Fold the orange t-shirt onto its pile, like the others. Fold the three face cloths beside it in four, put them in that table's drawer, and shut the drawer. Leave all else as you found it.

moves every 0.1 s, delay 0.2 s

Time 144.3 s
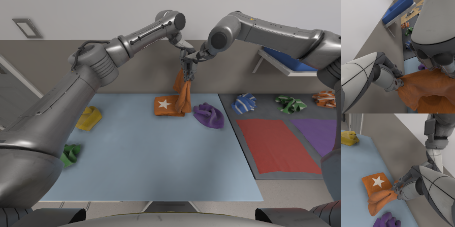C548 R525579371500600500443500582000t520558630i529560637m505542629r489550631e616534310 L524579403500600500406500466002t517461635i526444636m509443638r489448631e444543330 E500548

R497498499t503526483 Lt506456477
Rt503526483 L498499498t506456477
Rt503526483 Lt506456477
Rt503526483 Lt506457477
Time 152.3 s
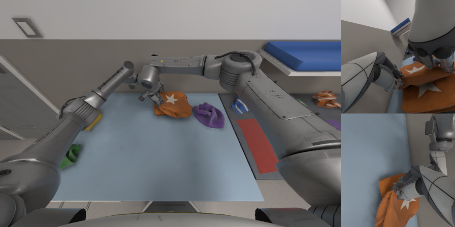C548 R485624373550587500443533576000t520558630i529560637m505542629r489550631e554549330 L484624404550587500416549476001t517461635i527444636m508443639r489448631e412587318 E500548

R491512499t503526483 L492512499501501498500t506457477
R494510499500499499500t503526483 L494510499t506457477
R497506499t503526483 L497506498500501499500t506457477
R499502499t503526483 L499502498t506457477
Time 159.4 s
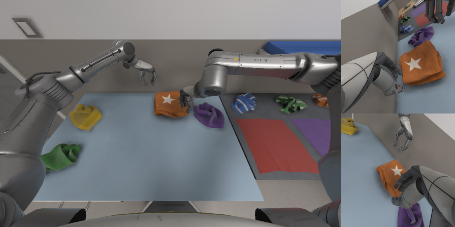C548 R521604347500600500458500591026t515530634i525571636m507572636r489572632e617540311 L469604401500600500406500465026t515471634i525428635m506429635r489428631e400562320 E500548

R503503515500502500500i500501500 L535502503501490500500
R503505516 L537503503500490500500
R502506516501502500500 L536504503500490500500
R501507516501502500500 L534505503501489499500
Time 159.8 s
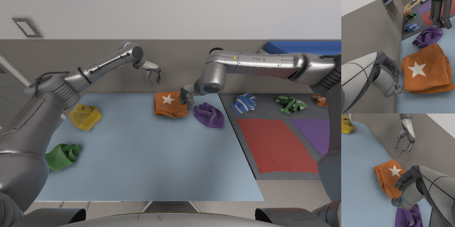C548 R522605353500600499460501592031t515527634i525574636m507575636r489575632e617541312 L482605402500600500411500454032t515474634i525425635m507425635r489425631e408563323 E500548

R501509515501502500500 L532507502501489500500
R501510514501502500500 L530508502501490500500e523502507
R501511514500502500500 L529509503501490500500e524504506
R500512514500502500500 L528509502501489499500
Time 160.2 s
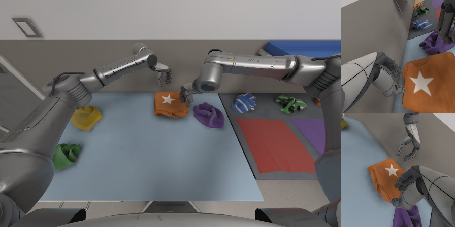C548 R523609360500600500462500593031t515527634i525574636m507575636r489575632e615544313 L496608404499600500419499441032t515474634i525425635m507425635r489425631e417564326 E500548

R499513513 L527510502500489499500
R500514512501502500500 L525512502500489500500
R500516512 L524513502501489500500
R499521511 L522518501501488500500
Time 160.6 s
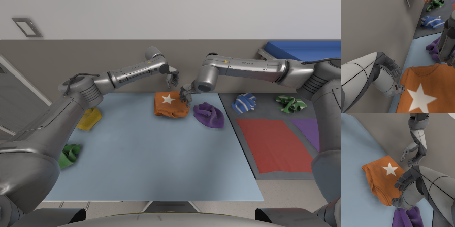C548 R523614366500600499464501593031t515527634i525574636m507575636r489575632e613547314 L506612405500600500428500430032t515474634i525425635m507425635r489425631e424566327 E500548

R498525510 L520522501501488500500
R498523508 L515521501501490500500
R498518505 L511516499501493500500
R499509502 L505508498
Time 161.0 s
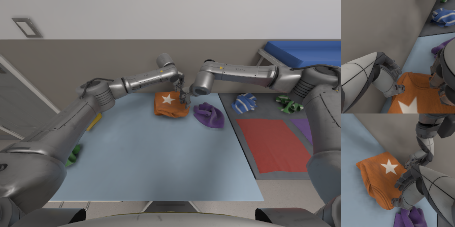C548 R523624371500600499466501594031t515527634i525574636m507575636r489575632e610554316 L517621407500600500443500418032t515474634i525425635m507425635r489425631e436573328 E500548

L501501499500499500500
L499499499
hold
hold
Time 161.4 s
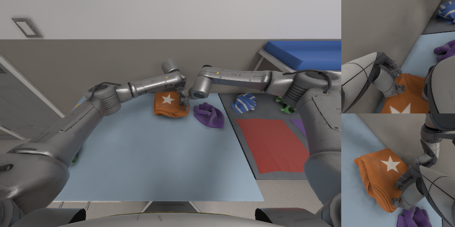C548 R523628373500600500466500594031t515527634i525574636m507575636r489575632e610555316 L519624407500600500447500415032t515474634i525425635m507425635r489425631e438574327 E500548

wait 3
R498499499 L498498499
hold
L498499499
hold
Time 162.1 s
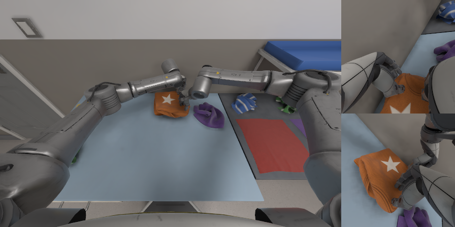C548 R522628373500600500466500594031t515527634i525574636m507575636r489575632e609555316 L519624407500600500447500415032t515474634i525425635m507425635r489425631e438574327 E500548

hold
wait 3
R499500499 L500501499499502501500
R499502498500501500500 L500503499498504501500
R500503498 L501504499498505502500
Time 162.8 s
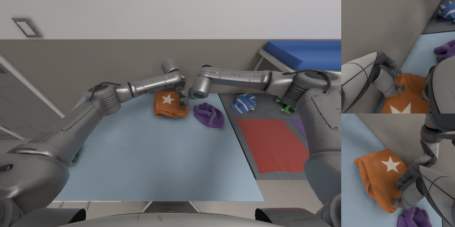C548 R522628373500600500466500594031t515527634i525574636m507575636r489575632e609555316 L519624407500600500447500415032t515474634i525425635m507425635r489425631e437574327 E500548

R500503498500501500500 L501505499498506502500
R500502499 L501505498498506502500
R500502499500501500500 L500505498497505502500
R500502499 L500504498497505502500
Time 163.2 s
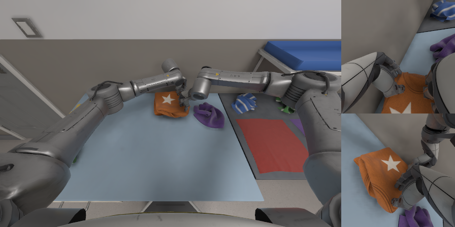C548 R522630373500600500467500594031t515527634i525574636m507575636r489575632e609556316 L519627407496600496439495421032t515474634i525425635m507425635r489425631e441573328 E500548

R500503498500501500500 L501504499498505502500
R500503498 L501504499498506502500
R500502499501501500500 L500504499498506502500
R500502499 L500504498497505501500
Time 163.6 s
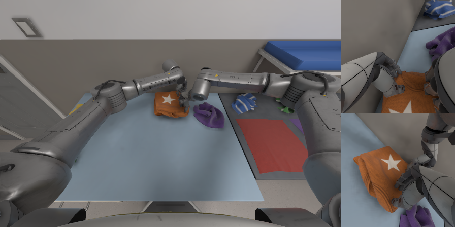C548 R523631372500600500468500595032t515527634i525575636m507575636r489575632e609557316 L520629407493600493434490425032t515474634i525425635m507425635r489425631e444573328 E500548

R499502498500501500500 L500503498498503501500
hold
R500501499
hold
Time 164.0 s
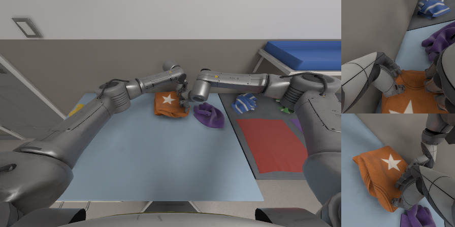C548 R522631372499600501469499595031t515527634i525574636m507575636r489575632e609558316 L520631407491599490430487430032t515474634i525425635m506425635r489425631e448572328 E500548

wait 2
L499500499
R500502499m500500499 L500503499499500501500
Ri500501499 L501506499498501502500
R500501499 L501505498
L500503498
